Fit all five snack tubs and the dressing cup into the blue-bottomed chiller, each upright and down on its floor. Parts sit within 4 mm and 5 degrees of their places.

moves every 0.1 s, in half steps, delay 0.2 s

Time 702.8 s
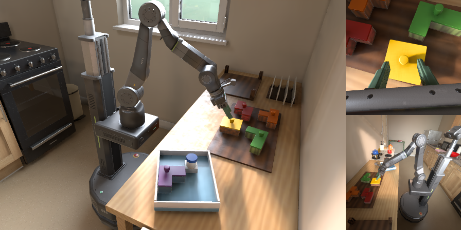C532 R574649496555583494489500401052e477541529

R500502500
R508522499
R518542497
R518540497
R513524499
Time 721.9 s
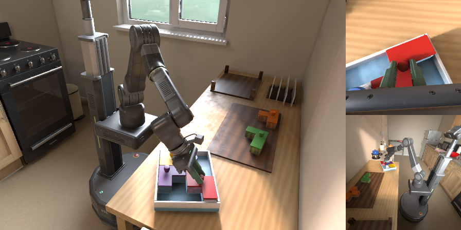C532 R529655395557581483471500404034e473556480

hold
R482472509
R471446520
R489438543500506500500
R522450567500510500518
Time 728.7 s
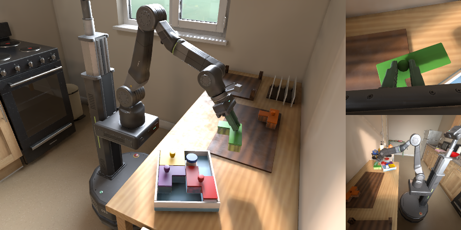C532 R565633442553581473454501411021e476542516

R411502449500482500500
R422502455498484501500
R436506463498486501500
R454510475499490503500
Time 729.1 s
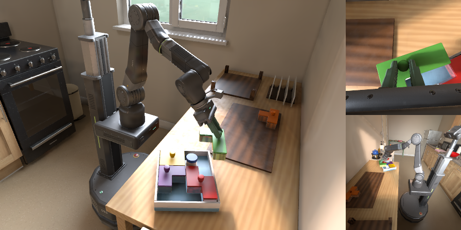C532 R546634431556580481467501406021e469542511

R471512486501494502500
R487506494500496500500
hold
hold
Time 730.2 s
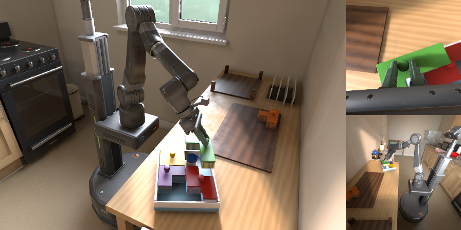C532 R535637424557581486475500403021e467542506

hold
R499518503
R498536501
R498540501
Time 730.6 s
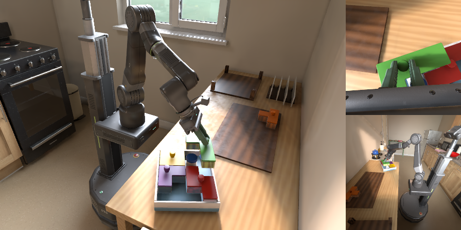C532 R535637425557581486475500403021e467542506

R499532503
R499528503
R499528503
R498530501
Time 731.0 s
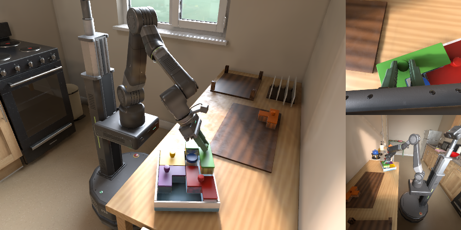C532 R535645425557581486475500403021e469544503

R499530503
R499524503
R499516503
R499510503
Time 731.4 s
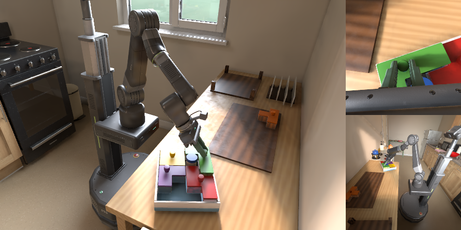C532 R535652425557581486475500403021e471546500

R499504503
hold
hold
R499500503500500500513
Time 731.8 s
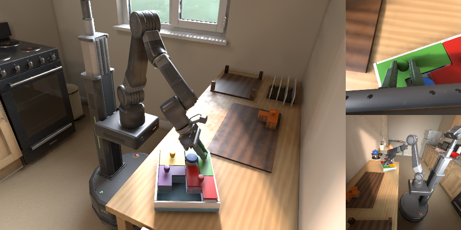C532 R535655425557581486475500403021e472546498

hold
hold
hold
hold
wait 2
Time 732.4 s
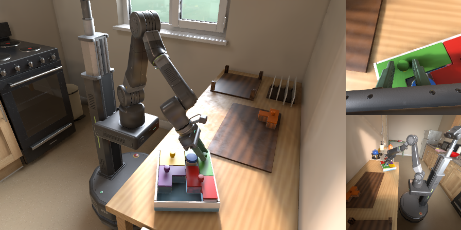C532 R535655425557581486475500403034e472546498

hold
R481472507
R471448518
R489440543
R526450565500498500518
R555468575500496500500
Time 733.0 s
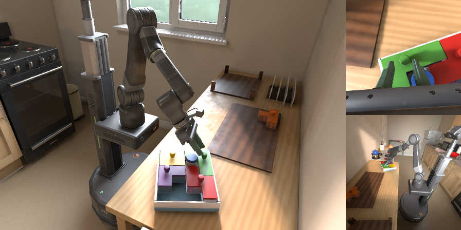C532 R532648427557581485475500403034e469544502

R572486575499496498500
R579498574499496498500
R581498574500496500500
R581498574500496500500
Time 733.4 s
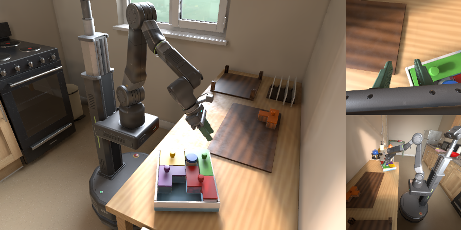C532 R544642443558580487478500403051e467541513

R578500572499496498500
R578500572499496498500
R578498572499494498500
R581498574
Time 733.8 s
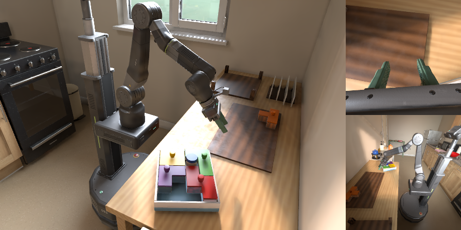C532 R562642459558580488480500402052e472541518

R580498572501496497500
R578498572501496497500
R578498572500496500500
R578498572499496498500
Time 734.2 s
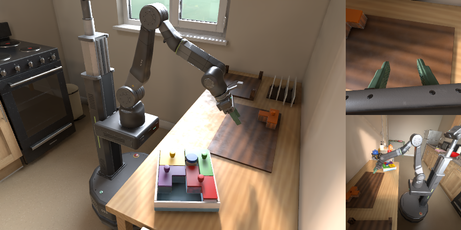C532 R580642475559580490483500401052e480542522

R578498572501496497500
R578498572501496497500
R578498572499496498500
R578498572499494498500
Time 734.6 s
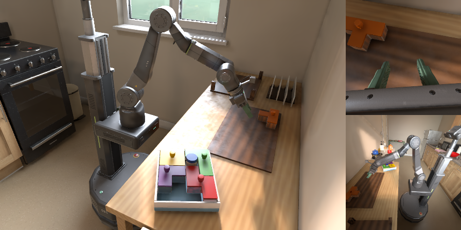C532 R598642490560579492486500401052e489546526

R577498571
R578502568501496497500
R580508565
R572518551499496498500
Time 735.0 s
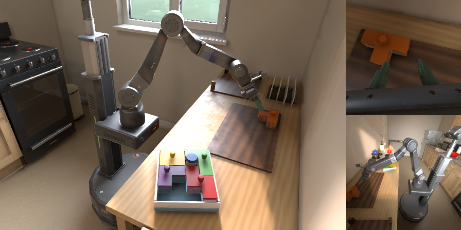C532 R615642506561579493489500401052e500551531

R559526535
R541526516
R523520504502498499500
R508510499
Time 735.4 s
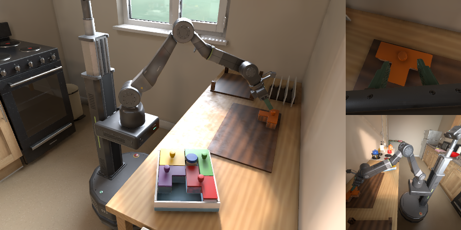C532 R630647516561579494491499400052e512559536

hold
R497498499
hold
hold
hold
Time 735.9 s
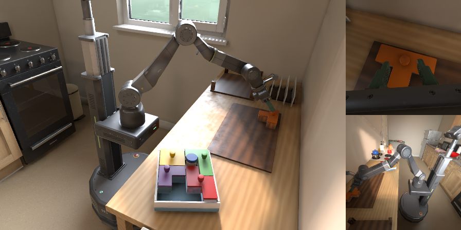C532 R633650516561579495492500400052e516562536

R497498497
R496496495
hold
R497498499
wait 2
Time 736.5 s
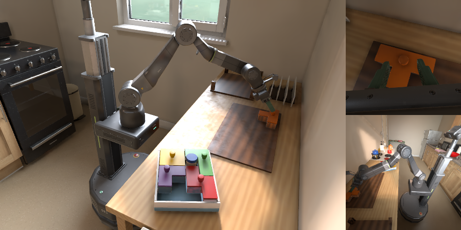C532 R633650516561579495492500400052e515562536

R508520499
R519540499
R521540498
R514520497
R506508498
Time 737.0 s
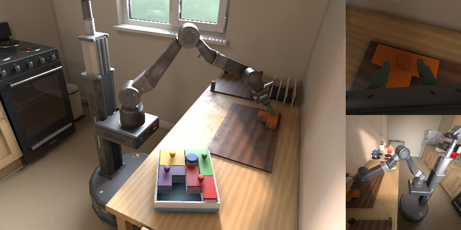C532 R635655516561579495492500400052e519565536

hold
hold
R497498499500500500460
R497498499500500500460
R497498499500500500460
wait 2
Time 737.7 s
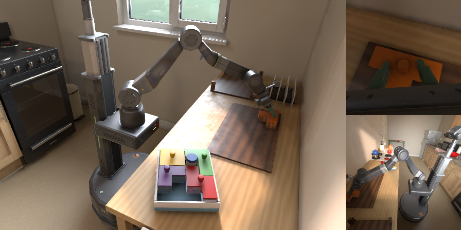C532 R637658516561579495492500400052e521567535

R498498501499500498469
hold
hold
hold
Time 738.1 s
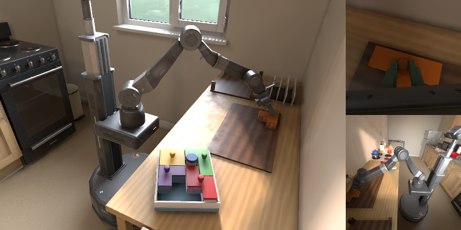C532 R637658516562579495492500400021e521567535

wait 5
R496450495
R489404489500502500500
R469384471500506500500
R450400451500512500500
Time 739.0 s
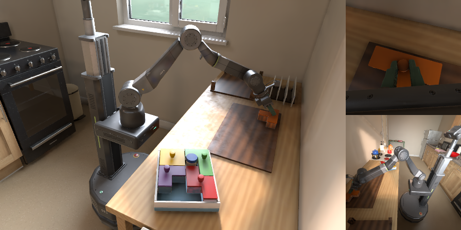C532 R637655515561579495492500400021e520566535

R434424429500518500500
R421452415500520500500
R415474409500522500500
R411488406500522500500
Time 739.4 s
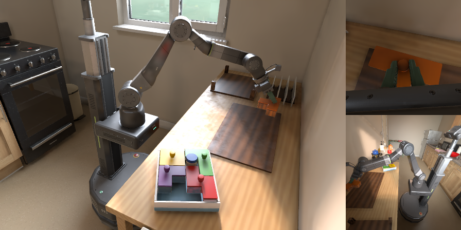C532 R627633505561579490484500401021e507555533

R409496407500522500500
R409498407500522500500
R409498407500524500500
R409498407500524500500
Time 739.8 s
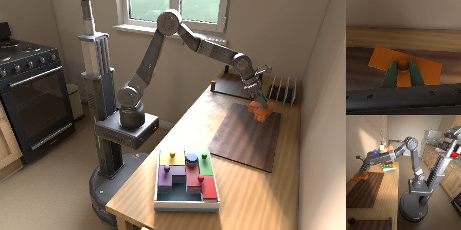C532 R609630485558579480468500405021e495548527

R412498408500524500500
R412498408498522501500
R410498409498522501500
R409496407500522500500
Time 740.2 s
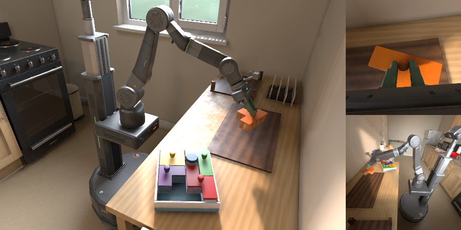C532 R589630465554579471452500412021e485544523

R409498407500524500500
R410498409500524500500
R410498409498522501500
R410498409498522501500
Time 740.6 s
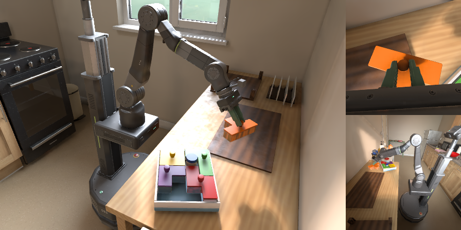C532 R570630444548579462438500422021e478542519

R410498409499524498500
R410496409499524498500
R410496409498522501500
R410498409498522501500
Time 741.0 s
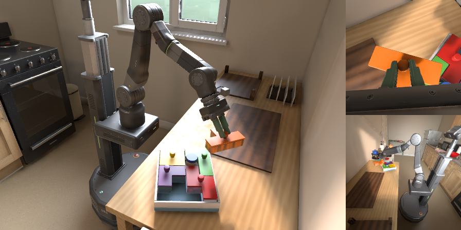C532 R550630424541579454425500433021e473542514

R410498409500524500500
R411498410500524500500
R415502415498522501500
R422506423498520501500
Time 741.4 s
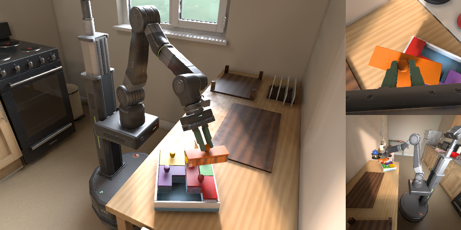C532 R531630404533579448415500447021e471543507

R436512437500516500500
R451516453500512500500
R471518471498508501500
R487516488
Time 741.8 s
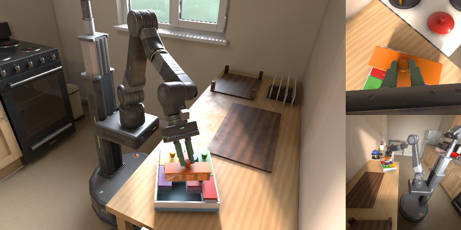C532 R514632387525579444408500460021e470546498

R496510500
hold
hold
R499496503
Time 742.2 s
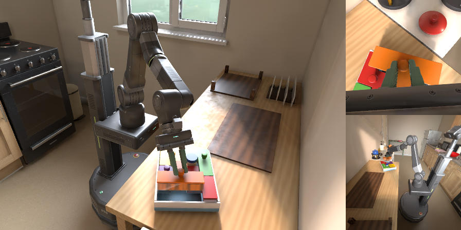C532 R510636382523578442407500463021e470548494

hold
hold
R500496504
R500496506
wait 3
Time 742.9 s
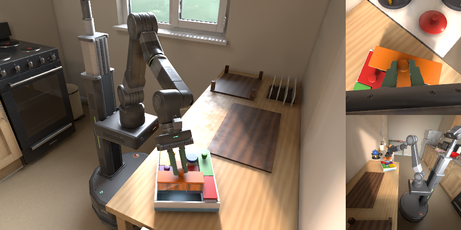C532 R510636383523579442407500463021e470548494

R501516504
R501534504
R499538503
R499532503
R499528503
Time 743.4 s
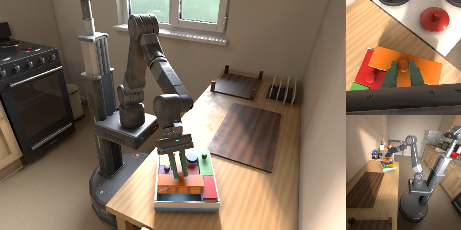C532 R510642383523579442407500463021e471549492

R499528503
R497530503
R499530503
R500524504
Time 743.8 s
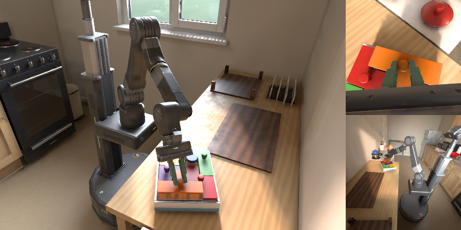C532 R510649383523578442407500463021e473550489

R500516504
R499508503
R499502503
R499498503
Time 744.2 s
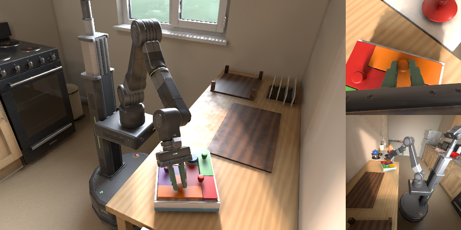C532 R510654383523578442407500463021e474552487

hold
R499498503
hold
hold
hold
R499498503500500500513
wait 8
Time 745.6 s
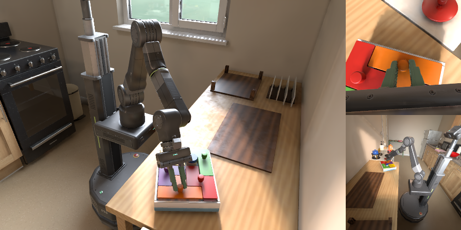C532 R510655383523578442407500463031e474553486

hold
R496480517
R486446540
R478420558
R475412562
